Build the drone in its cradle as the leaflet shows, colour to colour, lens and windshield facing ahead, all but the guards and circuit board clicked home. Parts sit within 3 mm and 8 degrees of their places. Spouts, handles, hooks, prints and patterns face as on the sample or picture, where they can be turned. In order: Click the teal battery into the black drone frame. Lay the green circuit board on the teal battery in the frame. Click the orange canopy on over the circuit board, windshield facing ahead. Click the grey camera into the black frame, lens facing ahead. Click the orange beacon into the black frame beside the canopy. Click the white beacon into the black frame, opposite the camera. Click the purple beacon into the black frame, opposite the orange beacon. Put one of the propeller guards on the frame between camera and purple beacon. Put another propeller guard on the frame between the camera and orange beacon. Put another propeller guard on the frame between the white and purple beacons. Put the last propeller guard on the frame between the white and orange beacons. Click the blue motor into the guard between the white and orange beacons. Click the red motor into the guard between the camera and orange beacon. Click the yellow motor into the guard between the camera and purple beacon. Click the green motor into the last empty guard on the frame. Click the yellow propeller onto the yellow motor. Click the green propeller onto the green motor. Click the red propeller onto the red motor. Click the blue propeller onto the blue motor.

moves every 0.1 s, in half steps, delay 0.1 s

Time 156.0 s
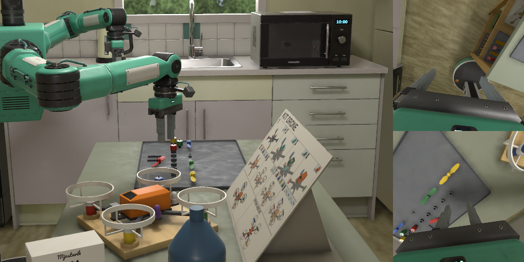C514 R477611659500600499449500414039e420560586 L422587821500600501525501403110e361543890

R502506608500494500500e582508562
R502512608502492499500e579506568
R502518608502492499500e576512575
R504526607500494500500e573516577
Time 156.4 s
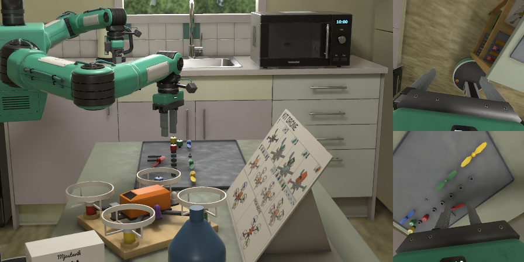C514 R478613683500600499454499411039e438562599 L422587821500600501525501403110e361543890

R504530604500494500500
R503534602502494499500
R501538599502494499500
R501538587502494499500
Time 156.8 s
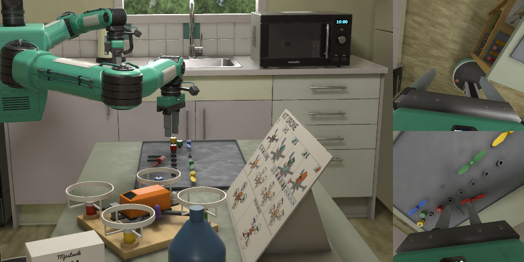C514 R479620706500600499458499409039e453566617 L422587821500600501525501403110e361544890

R501532573502494499500
R502522551
R499514532
R497506514
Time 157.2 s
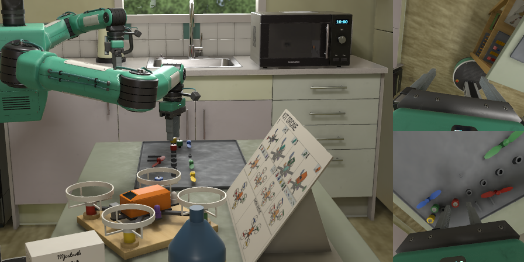C514 R480627722500600500462500408039e460570631 L422587821500600501525501403110e361544890

R499500503500500500500
hold
R499498498
hold
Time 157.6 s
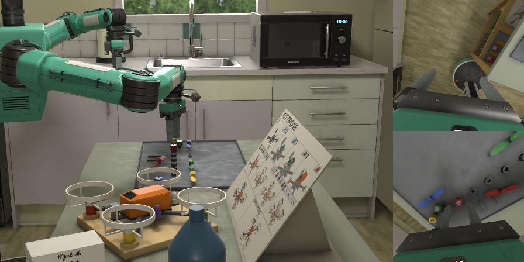C514 R480628724500600500462500408039e461571633 L422587821500600501525501403110e361544890

hold
R498498497
R500500496
R500500496
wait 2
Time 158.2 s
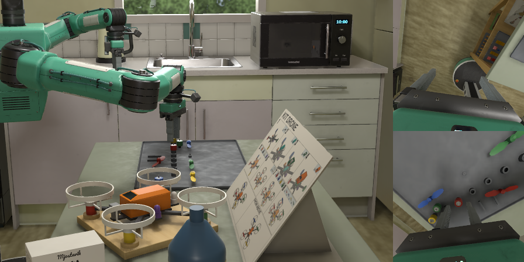C514 R480628724500600500462500408039e461571632 L422587821500600501525501403110e361544890

hold
R497508499
R497518499
R499526498
R499530498e499510503
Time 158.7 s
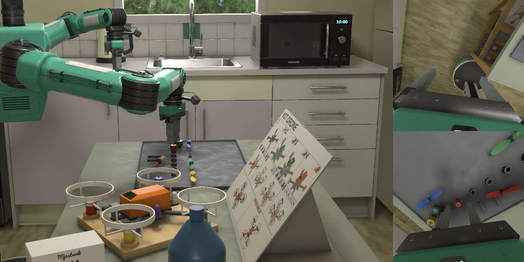C514 R480631724500600500462500408039e460572632 L422587821500600501525501403110e361544890

R497526499e500508504
R497516499e500508504
R499508498e500502500
R499500498e500500500
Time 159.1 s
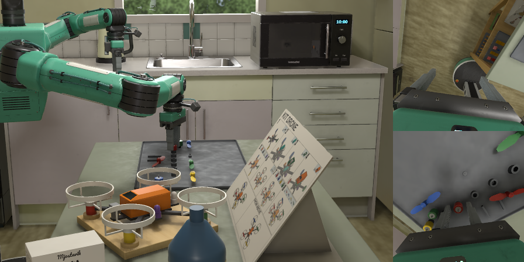C514 R480636724500600500462500408039e460574633 L422587821500600501525501403110e361544890

hold
R497498499500500500469
hold
hold
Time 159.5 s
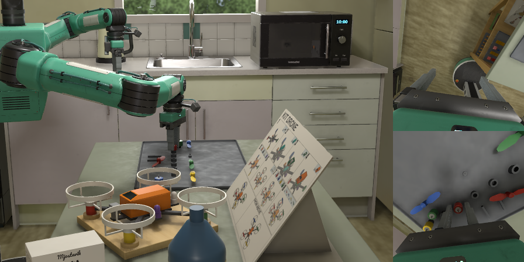C514 R480636724500600500462500408022e460574633 L422587821500600501525501403110e361543890

hold
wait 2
R499486498
R499472498
R500458500
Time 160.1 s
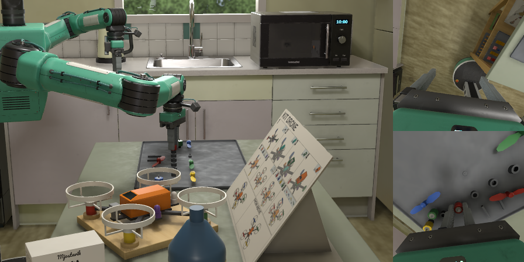C514 R480635723500600500462500408021e460574633 L422587821500600501525501403110e361543890

R498448497
R492436477
R486430452
R476442425500498500500
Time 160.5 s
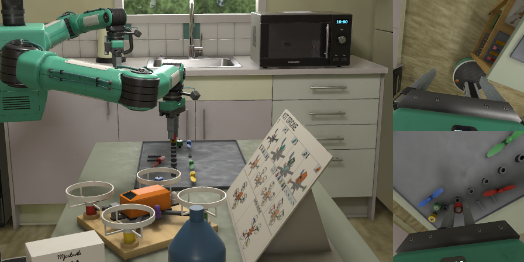C514 R479624722500600500462500408021e460569630 L422587821500600500525501403110e361543890

R470456405
R467468396
R468472394
R468476394e426478410
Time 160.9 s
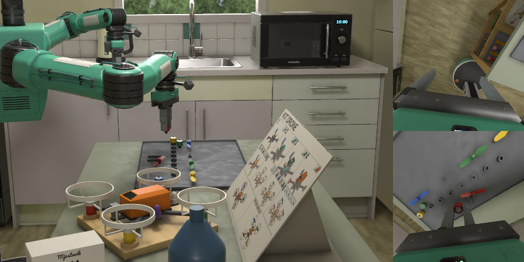C514 R474614703501600500462500407021e450564613 L422587821500600501525501403110e360543890

R466480394
R466482394500498500500
R468484394
R467490393
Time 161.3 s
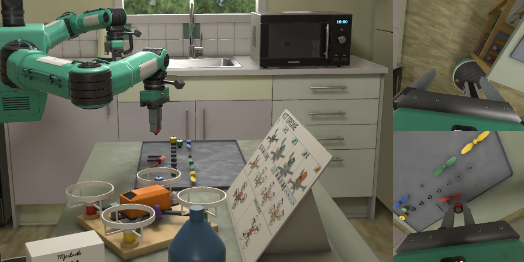C514 R467610680501600500463501407021e432561594 L422587821500600501525501403110e361544890

R467492393
R467494393498498501500
R466496394
R466498394
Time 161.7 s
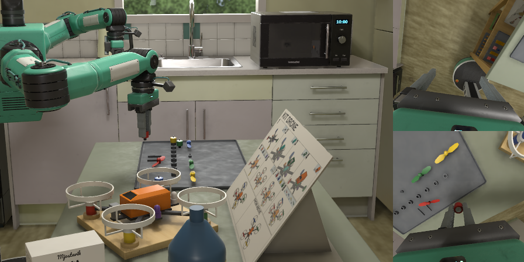C514 R461609660501600500464501407021e408559579 L422587821500600501525501403110e361544890

R466498394
R467496393500500500500
R467496393e396494486
R466496394
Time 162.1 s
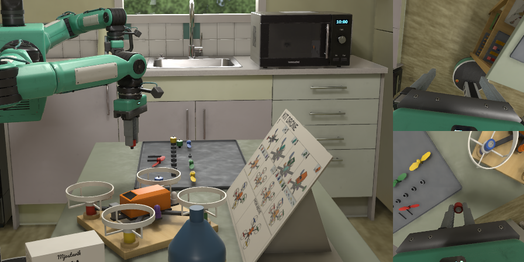C514 R454608633500600500464500407021e383556573 L422587821500600501525501403110e361544890

R466496394500498500500
R466496394
R467494396e426496507
R467494396e434500509
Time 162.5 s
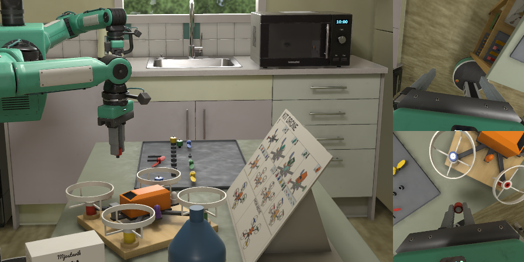C514 R447608610500600501465501406021e362554572 L422587821500600501525501403110e361544890

R467494396e437500509
R466498394497498499500e450498511
R468506397e459496510
R473526417e474498507
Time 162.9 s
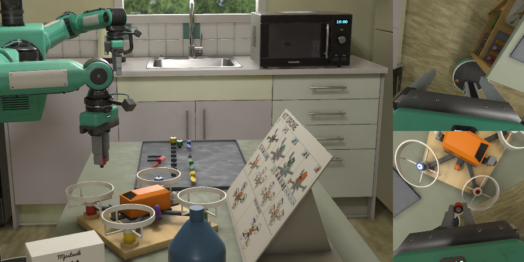C514 R440607587500600500466500406021e348554574 L422587821500600501525501403110e361544890

R480542442e482500505
R488542470e494504502
R496534490500500500500
R499524503
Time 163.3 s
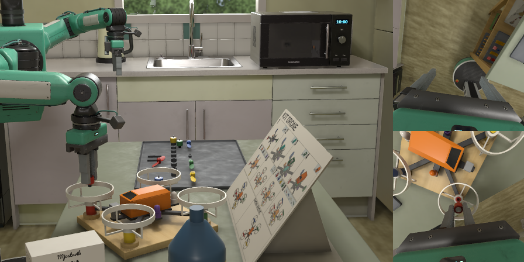C514 R436614574500600500466500406021e343554575 L422586821500600501525501403110e361543890

R498516504
R498508501
hold
hold
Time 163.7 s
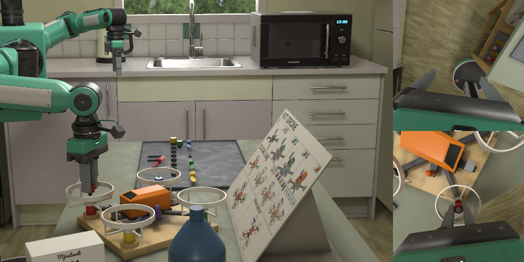C514 R436619573500600500466500406021e344554575 L422587821499600501525501403110e361543890

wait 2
R498496504
hold
R498496504
hold
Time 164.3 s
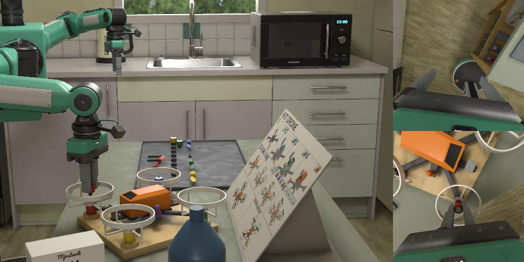C514 R436619574500600500466500406021e344554575 L422587821500600501525501403110e361543890

hold
hold
R497506499
R497514499
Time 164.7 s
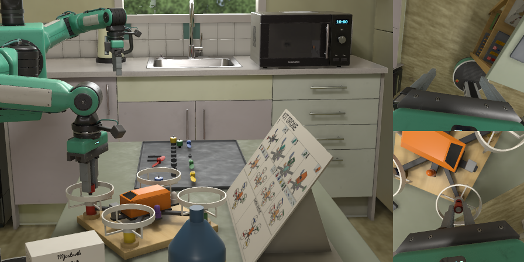C514 R436619574500600500466500406021e344554575 L422587821500600501525501403110e361543890

R498518501
R498520501
R497524499
R497524499
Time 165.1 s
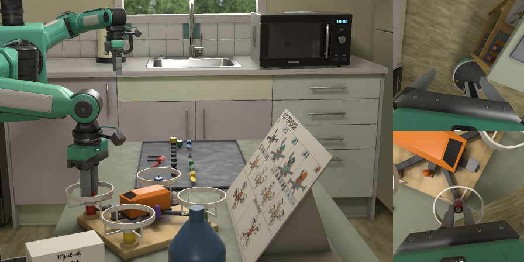C514 R436624574500600500466500406021e344554575 L422587821500600501525501403110e361543890

R497518499
hold
hold
hold
R497508499e500506500
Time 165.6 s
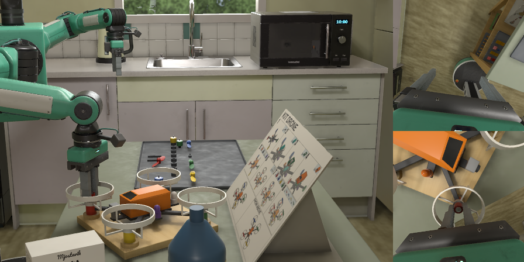C514 R436625574500600500466500406021e345554575 L422587821500600500525501403110e361543890

R497500499500500500510e496510500
R497498499e498504501
hold
R497496502
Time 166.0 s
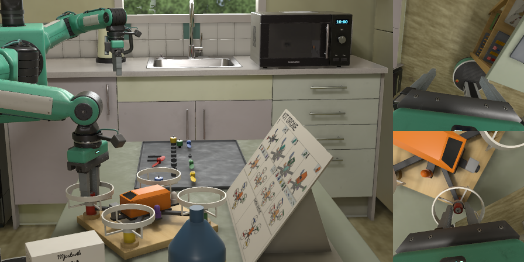C514 R436625573500600500466500406031e344555575 L422587821500600501525501403110e361544890

R497492502
R498488501
R498478501
R498466501
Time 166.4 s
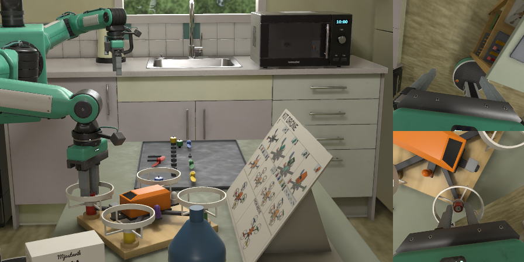C514 R436623574500600500466500406031e344555575 L422586821500600501525501403110e361544890

R499456506500500500508
R504448526e506502498
R512446552e514506496
R519462578e522502493
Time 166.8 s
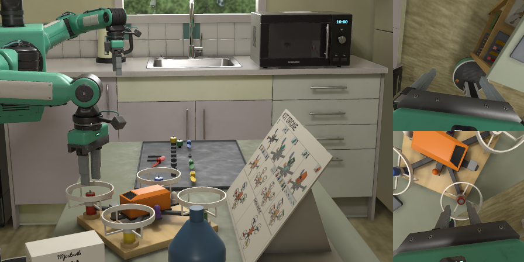C514 R437613577500600500466500406039e343554575 L422586821500600501525501403110e361544890

R523482596e537500491
R524496605e550502489
R524500605e555504489
R523504604e563504491
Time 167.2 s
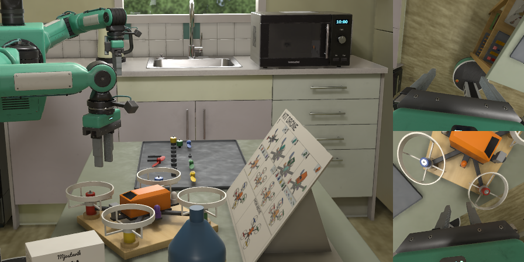C514 R442610598500600499466499406039e351555573 L422586821499600501525501403110e361543890

R523504604e570506491
R524502605
R526502604
R524502605
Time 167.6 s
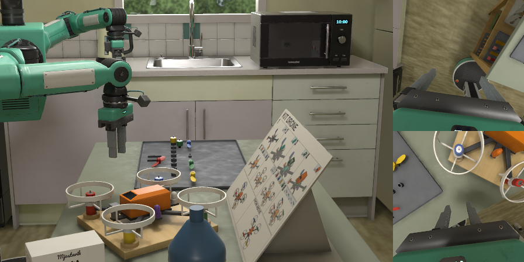C514 R448611621500600499466499406039e366555572 L422586821500600501525501403110e361543890

R524500605
R524500605
R524500605
R524498605
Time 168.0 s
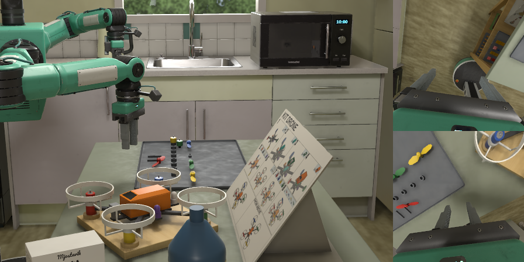C514 R453611643500600499466499406039e388556573 L422587821500600501525501403110e361543890

R524498605
R524498605
R524500605
R523500604e609506563
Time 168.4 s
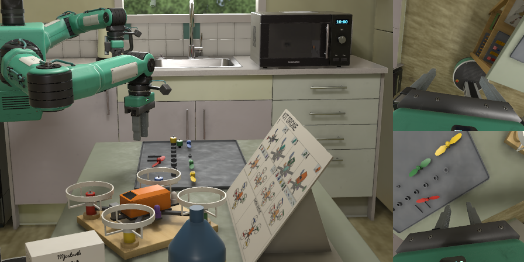C514 R459611666500600499466499406039e414559582 L422587821500600501525501403110e361543890

R523502604e603500569
R524504605e599504577
R524508605
R523512604
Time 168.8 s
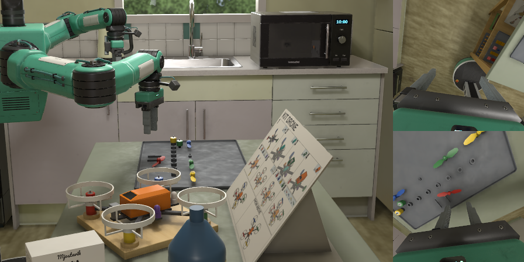C514 R464612689500600499466499406039e437561597 L422587821500600501525501403110e361544890

R524516601
R524520601
R524524601
R523528599
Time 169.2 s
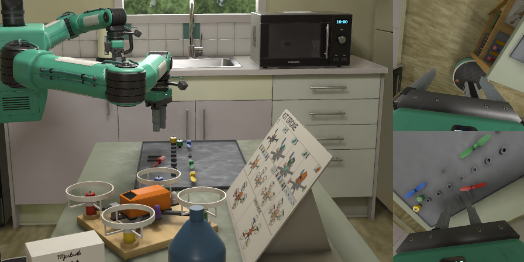C514 R469616709500600499466499406039e453564617 L422587821500600501525501403110e361544890

R522530598e545514597
R522530598
R522528595
R520526584
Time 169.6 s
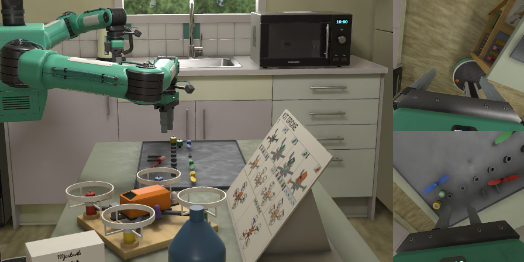C514 R475623733500600499466499406039e463567638 L422587821500600501525501403110e361543890

R516522570
R512514549
R508508531
R504502514
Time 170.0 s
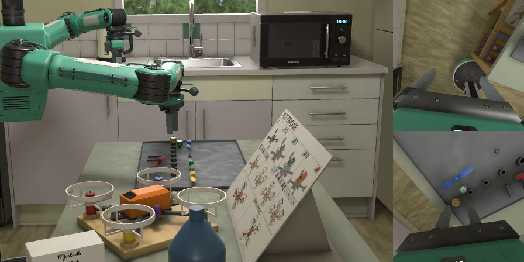C514 R478628748500600499466499406039e467570654 L422587821500600501525501403110e361543890

R501500502
hold
hold
hold
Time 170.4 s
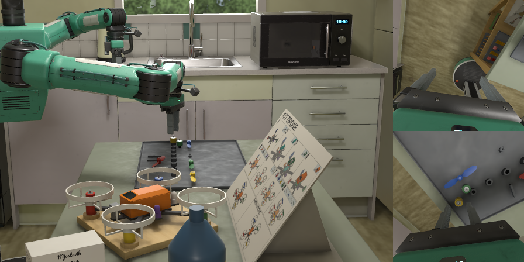C514 R479628749500600500466500406039e467571656 L422587821500600501525501403110e360543890

hold
R498498497
R498500494
hold
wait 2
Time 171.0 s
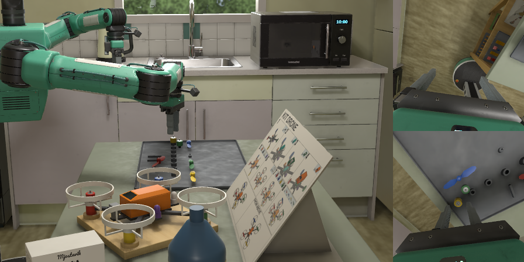C514 R479628748500600500466500406039e467571656 L422587821500600501525501403110e360543890

R499506498
R499518498
R499528498
R499532498
R499526498
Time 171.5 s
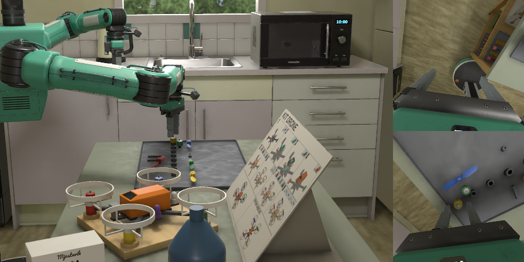C514 R479632748500600500466500406039e467573656 L422587821500600501525501403110e360543890

R499514498
R499506498
hold
hold
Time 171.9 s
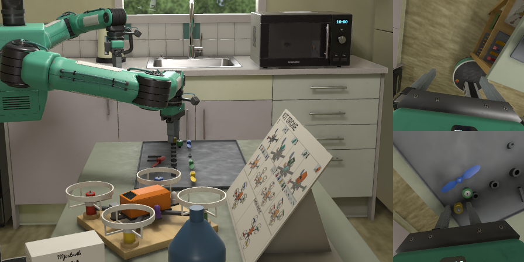C514 R479636748500600500466500406039e467575656 L422587821500600501525501403110e361543890

R497498499500500500469
hold
hold
hold
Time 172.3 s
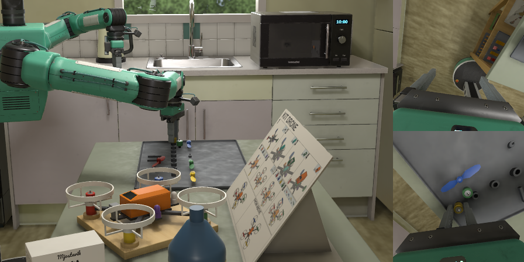C514 R479636749500600500466500406022e467575656 L422587821500600501525501403110e360543890

hold
hold
R498486497
R498474497
R499460498
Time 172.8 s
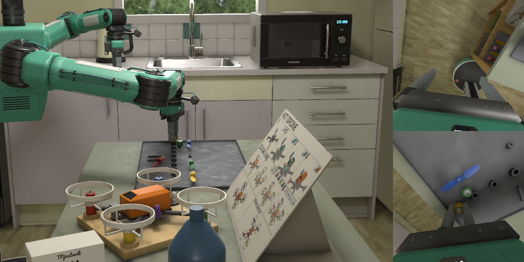C514 R479634748500600500466500406021e467574656 L422587821500600501525501403110e360543890

R500450496
R498438475500498500500
R496434448500494500500
R493444422500492500500
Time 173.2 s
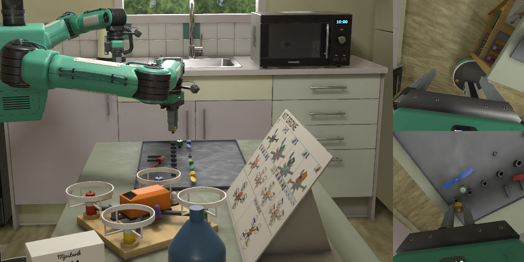C514 R479623745500600500467500406021e467570654 L422587821500600500525501403110e360543890

R492462401500492500500e476478411
R491472392500492500500e468480402
R490476390501492502500e460484400
R490480390499492503500
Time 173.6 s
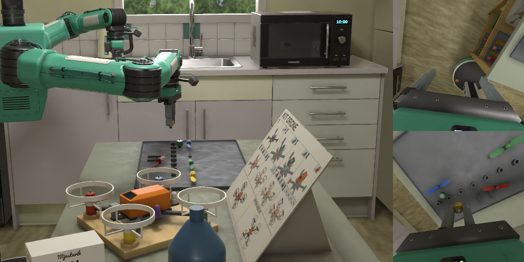C514 R477615724501600500473500404021e462564635 L422587821500600500525501403110e360544890

R491480389498492501500
R490480390500492500500
R490482390500492500500
R490484390500492500500
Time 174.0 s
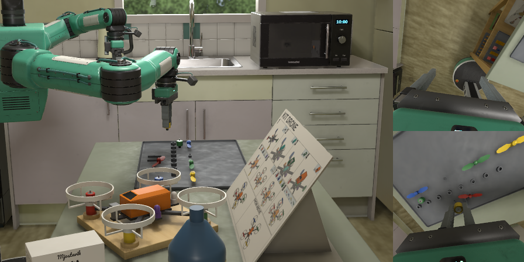C514 R475611700500600501479501402021e451562613 L422587821500600500525501403110e360544890

R490486390498492501500
R490490390498492501500
R490492390500492500500
R490492390500492500500
